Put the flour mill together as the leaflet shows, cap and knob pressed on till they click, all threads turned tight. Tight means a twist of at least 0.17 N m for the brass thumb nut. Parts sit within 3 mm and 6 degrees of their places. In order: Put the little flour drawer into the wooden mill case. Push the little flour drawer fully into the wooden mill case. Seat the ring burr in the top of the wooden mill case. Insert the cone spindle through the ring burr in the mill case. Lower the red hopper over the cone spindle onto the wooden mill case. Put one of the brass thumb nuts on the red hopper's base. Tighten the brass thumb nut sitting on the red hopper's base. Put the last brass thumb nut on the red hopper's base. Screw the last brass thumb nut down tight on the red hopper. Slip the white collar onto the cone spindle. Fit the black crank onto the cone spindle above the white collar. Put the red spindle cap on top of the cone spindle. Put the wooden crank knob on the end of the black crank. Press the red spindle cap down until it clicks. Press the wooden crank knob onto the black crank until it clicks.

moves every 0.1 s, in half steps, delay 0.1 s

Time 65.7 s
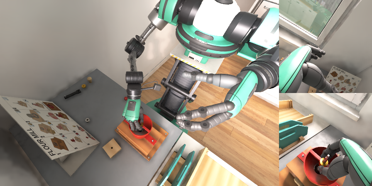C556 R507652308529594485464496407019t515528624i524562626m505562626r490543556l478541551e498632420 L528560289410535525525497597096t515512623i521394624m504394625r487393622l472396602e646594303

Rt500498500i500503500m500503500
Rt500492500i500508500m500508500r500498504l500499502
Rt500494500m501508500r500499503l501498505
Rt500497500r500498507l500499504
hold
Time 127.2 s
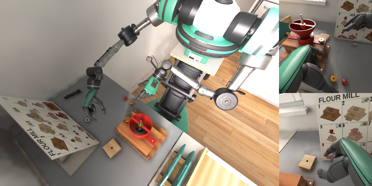C556 R456660321550571449428501431023t515520624i515573625m506543574r490540566l479539560e487624439 L504661359439579510516500599072t515512623i515394624m506456574r490460566l479461560e611637338

L496530502t500489502i500511502
L494548502t500489501i500511501
L492562502t500489500i500512500e503506510
L486566505t500491499i500510499e497504512
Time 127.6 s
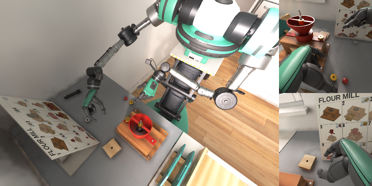C556 R456660321550571449428501431023t515520624i515573625m506543574r490540566l479539560e487624439 L503668359439579509516500599057t515502625i515405626m506456574r490460566l479461560e611638339

L484560505t500490500i500512500e491504515
L486546505502502500500t500488500i500512500
L488532503t500488500i500505500
L492514500i500505500
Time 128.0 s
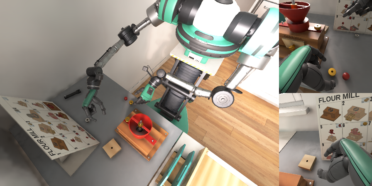C556 R456660321550571449428501431023t515520624i515573625m506543574r490540566l479539560e487624439 L500681360439579510516500599037t515490625i515420625m506456574r490460566l479461560e610639342

L498504500t500494499i500510499m500500499r500500499l500500499
Lt500502500i500502500m500501500r500501500
Lt500496499i500505499r500501500
L500500500t500501500i500497500r500500501
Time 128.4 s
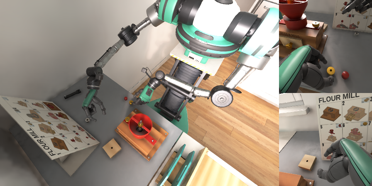C556 R456660321550571449428501431023t515520624i515573625m506543574r490540566l479539560e487624439 L499683360439579511517500599024t515481624i515428625m506456574r490460565l478461559e609639343

L496508498
L490516497
L488522497
L486524501
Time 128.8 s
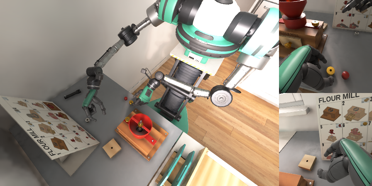C556 R456660321550571449428501431023t515520624i515573625m506543574r490540566l479539560e487624439 L498684360439579511517500599026t515482624i515425625m506457574r490460566l478461559e609639344

L488522503
L492518502
L496512500
hold
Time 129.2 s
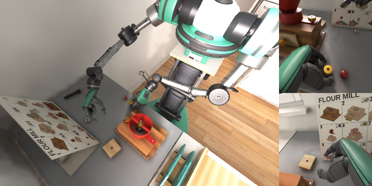C556 R456660321550571449428501431023t515520624i515573625m506543574r490540566l479539560e487624439 L496689360439579511517500599026t515482624i515425625m506457574r490460566l478461559e606640346

hold
hold
Lt500495500i500504500
hold
hold
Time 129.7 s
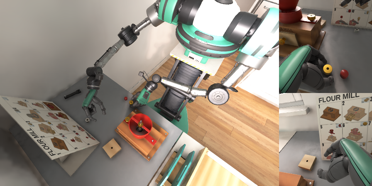C556 R456660321550571449428501431023t515520624i515573625m506543574r490540566l479539560e487624439 L496690360439579511517499599023t515479624i515427625m506457574r490460566l478461559e606640346

Lt500496500i500503500
Li500503500
Lt500497500
Lt500497500i500503500
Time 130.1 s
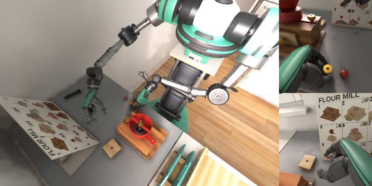C556 R456660321550571449428501431023t515520624i515573625m506543574r490540566l479539560e487624439 L496690360439579511517499599016t515475624i516431625m506457574r490460566l478461559e606640346

Lt499497500i499503500m500499500
Lt499497500i499503500
Lt500496500i500503500
Lt500501500i500499500
Lt501494499i501506499m500500499r500500499
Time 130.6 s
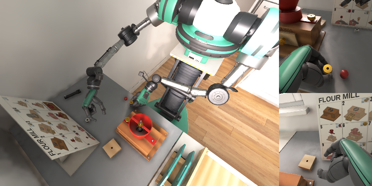C556 R456660321550571449428501431023t515520624i515573625m506543574r490540566l479539560e487624439 L496690360439579511517500599012t515472624i515433625m506456574r490460566l478461559e606640346

Lt501487496i502513496m500500497r500500497l501500498
Lt502482495i503518495
L500490500m500500497r500500497l501499497
L500472500t502483495i502517495m500500497r500500497
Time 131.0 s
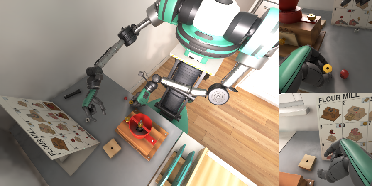C556 R456660321550571449428501431023t515520624i515573625m506543574r490540566l479539560e487624439 L496690360439579511517499599010t515470624i516435625m507456572r490460564l479461558e606640346

L511458489m500500497r500500497l501500498e509494477
L530454472m500500497r500500497l500500498e528492460
L549456451m500500497r500500497l500500498e549492449
L565462436e569490442
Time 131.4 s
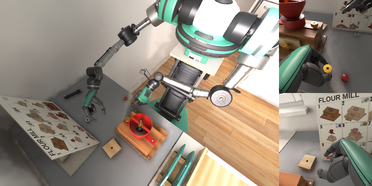C556 R456660321550570449428501431023t515520624i515573625m506543574r490540566l479539560e487624439 L499682357439579511517500599010t515470624i516435625m507456568r491460561l479460555e609639342

L572466428m500500497r500499497l500499498e579484439
L574468426e583476443
L572468424500502500500e583470447
L570468424m500499498r499499499l500499499e583462451
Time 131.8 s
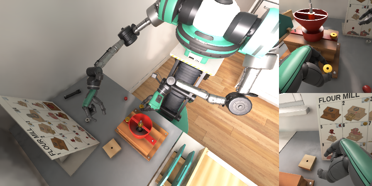C556 R456660321550571449428501431023t515520624i515573625m506543574r490540566l479539560e487624439 L514675343439579511517500599010t515470624i515435625m507456565r491459557l479459552e625635330

L566466422e582456455
L561464416e578450460
L551466411500502500500r500498499e568448464
L535464406e552446467
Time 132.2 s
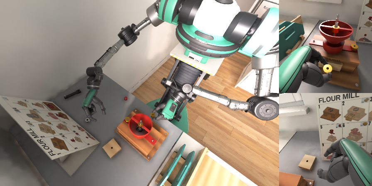C556 R456660321550570449428501431023t515520624i515573625m506543574r490540566l479539560e487624439 L528667326439579511518500598010t515470624i515435625m507455563r490459557l478458551e643626320

L509464403
L481466403
L463476410
L460490422500502500500e467486482
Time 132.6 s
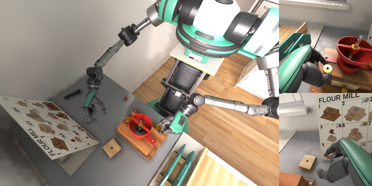C556 R456660321550571449428501431023t515520624i515573625m506543574r490540566l479539560e487624439 L531660306439578512519500598010t515470624i515435625m507455563r490457556l478458551e649617314

L469508448e471492490
L487522477
L498524496
R502500502
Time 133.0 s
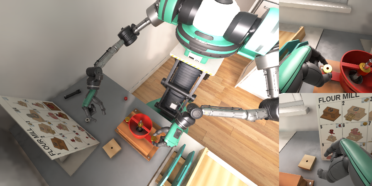C556 R456660321550571449428501431023t515520624i515573625m506543574r490540566l479539560e487624439 L525661294439578513520500598010t515470624i515435625m507455563r490457556l478458551e644615312

hold
hold
hold
hold
hold
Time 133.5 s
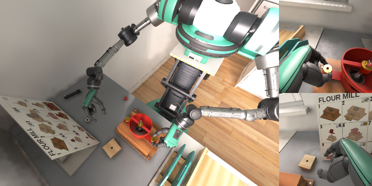C556 R456660321550571449428501431023t515520624i515573625m506543574r490540566l479539560e487624439 L525662294439578512520500598010t515470624i515435625m507455563r490457556l478458551e644616312

hold
L500500502
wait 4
L500502502
L500506502
L500512502t503483495
L500514500
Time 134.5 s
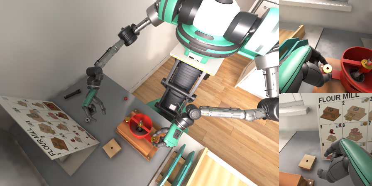C556 R456660321550571449428501431023t515520624i515573625m506543574r490540566l479539560e487624439 L525663295439578512520500598010t515470624i515435625m507455563r490457556l478458551e644617313

L500514500
L500508500500510500500
L500502498500520500500
L500502498502530500500
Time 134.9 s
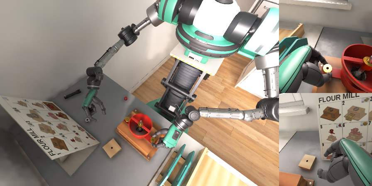C556 R456660321550571449428501431023t515520624i515573625m506543574r490540566l479539560e487624439 L525666294439578514522500597010t516470624i515435625m507455563r490457556l478458551e644617313

L500502498502536498500
L498502498502540498500
L498504498502540500500e495454474
L498502498500536500500
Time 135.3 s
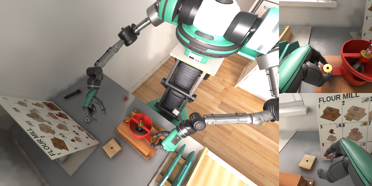C556 R456660321550571449428501431023t515520624i515573625m506543574r490540566l479539560e487624439 L524666294445579529546499589010t516470624i515435625m507455563r490457556l478458551e645611310

L498502498500530500500
hold
L500502500500506500500
hold
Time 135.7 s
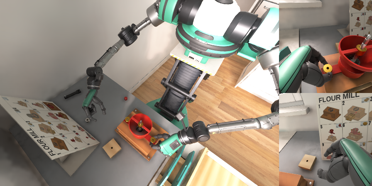C556 R456660321550571449428501431023t515520624i515573625m506543574r490540566l479539560e487624439 L524666294452578539563500578010t516470624i515435625m507455563r490457556l478458551e643603305

L500502502
Lt501488496i502513496
Lt500496499i500504499
Lt500501500i500499500
Lt500501500i500499500
Lt500502500i500498500
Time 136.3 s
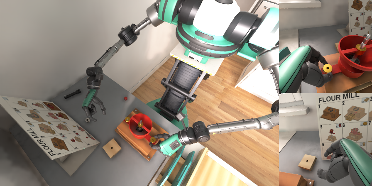C556 R456660321550571449428501431023t515520624i515573625m506543574r490540566l479539560e487624439 L524666294452578539564500577012t516471624i515433625m507455563r490457556l478458551e643603305

Lt500502500i500498500
Lt500506500i500495500m500501502r500501501l500501501
Lt500507500i500494500m500501506r500501502l500502504
Li500497500m500502507r500502506l500501503
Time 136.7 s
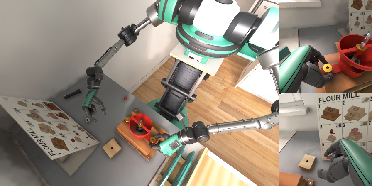C556 R456660321550571449428501431023t515520624i515573625m506543574r490540566l479539560e487624439 L524666294452578539563500577018t516475624i515429625m507456564r490458557l478459552e643603305

Lt499503500i500499500m500501507r500501504l501502503
L502500500m500500505r500501507l501501504
L510498499492500496500m500499504
L518498499482500493500r500501503l500499503
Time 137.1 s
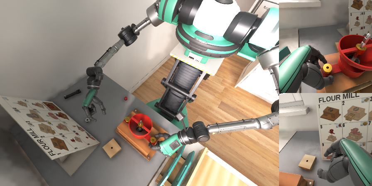C556 R456660321550571449428501431023t515520624i515573625m506543574r490540566l479539560e487624439 L525666294452579539563500577023t515479624i515427625m507457572r490459564l479461557e643603305

L520496499478498493500r500500501l500500502
L518496501480498495500r500500501
L511498513488500499500
L501500524
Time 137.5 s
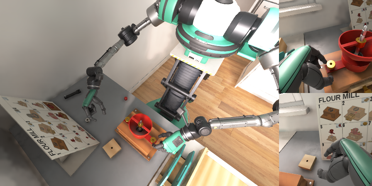C556 R456660321550571449428501431023t515520624i515573625m506543574r490540566l479539560e487624439 L529666294456586526563509577023t515480624i515427625m507456574r490460566l479461560e647604307

L492500529
L486500533
L482500539500502500500i502506500
L480500541i503512500
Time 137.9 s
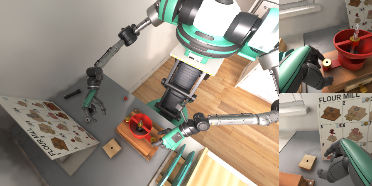C556 R457660321550571450428501431023t515520624i515573625m506543574r490540566l479539560e487624439 L528666298455586525562510578029t515480624i513416625m507456574r490460566l479461560e648607308

L486500543i503517499
L498500540i502519498
L511500525i501512498e508498500
L519500509i500499500
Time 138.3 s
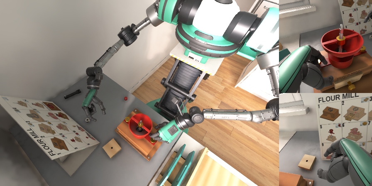C556 R456660321550570449428501431023t515520624i515573625m506543574r490540566l479539560e487624439 L525666306456586525563510577021t515480624i516432624m507456574r490460566l479461560e646609309

L515502489i499494501
L507500478
L506498472
L514500469i499496501
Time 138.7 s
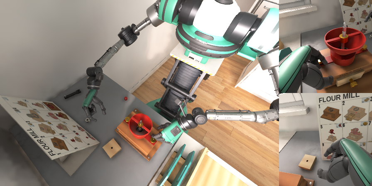C556 R456660321550571449428501431023t515520624i515573625m506543574r490540566l479539560e487624439 L528666304456586526564510577021t515480624i516431625m507456574r490460566l479461560e648608308

L518502465i498493501
L518504461i497489501
L512506459i497485502
L504506460i497482502
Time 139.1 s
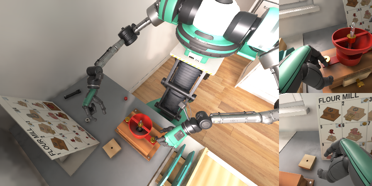C556 R457659322550570449428501431023t515520624i515573625m506543574r490540566l479539560e487624439 L531665299456586526564510577018t515480624i516438623m507456574r490460566l479461560e650605308

L488504473i497482502
L479500491i500497500
L485498511i501505500
L493498524i501507500
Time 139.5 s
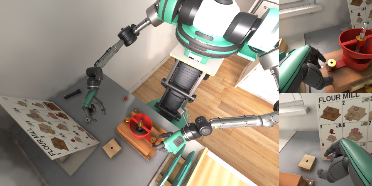C556 R456660321550571449428501431023t515520624i515573625m506543574r490540566l479539560e487624439 L529666294456586526563509577026t515480624i514421626m507456574r490460566l479461560e648605307

L494498528
L488500531
L482500537i502508499
L482500541i503513499
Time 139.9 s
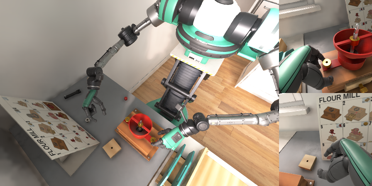C556 R457660321550571450428501431023t515520624i515573625m506543574r490540566l479539560e487624439 L528666298456586525562510578029t515480624i512416626m507456574r490460566l479461560e647607308

L488500543i504517499
L498500540i503519498
L513500525i501512498
L521500509i499499500e514492499
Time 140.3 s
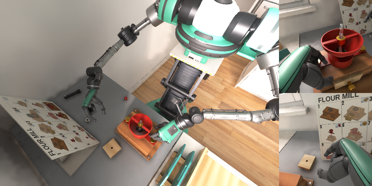C556 R456660321550570449428501431023t515520624i515573625m506543574r490540566l479539560e487624439 L525666306456586525563510577021t515480624i516432624m507456574r490460566l479461560e645610309

L515502489i498494501
L507500476i499493501
L506498472
L514500469i499496501
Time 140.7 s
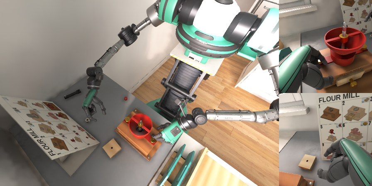C556 R456660321550571449428501431023t515520624i515573625m506543574r490540566l479539560e487624439 L528666304456586526564510577021t515480624i516432624m507456574r490460566l479461560e648608308

L518502465i498493501
L518504461i497489502
L512506459i497485502
L504506460i497482503
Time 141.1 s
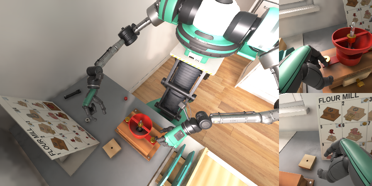C556 R457659322550570449428501431023t515520624i515573625m506543574r490540566l479539560e487624439 L531665299456586526564510577018t515480624i517438623m507456574r490460566l479461560e650606308

L488504473i497481502
L479500489i500497500
L486498499i501505499
L496498500i501507499
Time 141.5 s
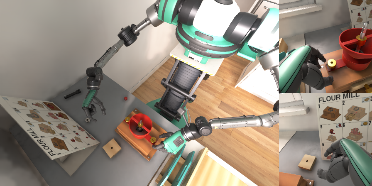C556 R456660321550571449428501431023t515520624i515573625m506543574r490540566l479539560e487624439 L529666293456586526563509577026t515480624i514421626m507456574r490460566l479461560e648605307

hold
hold
hold
hold
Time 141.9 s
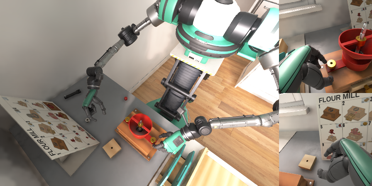C556 R456660321550571449428501431023t515520624i515573625m506543574r490540566l479539560e487624439 L529666294456586526563510577024t515480624i515426625m507456574r490460566l479461560e648605307

L499498512
L495498522
L491498527
L488498531502502500500
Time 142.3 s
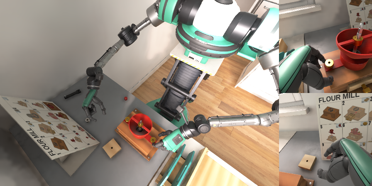C556 R456660321550571449428501431023t515520624i515573625m506543574r490540566l479539560e487624439 L529666296456586525563510577025t515480624i514423625m507456574r490460566l479461560e648606307

L482500537i502506500
L480500541i503511500
L488500543i503516500
L500500536i502517499
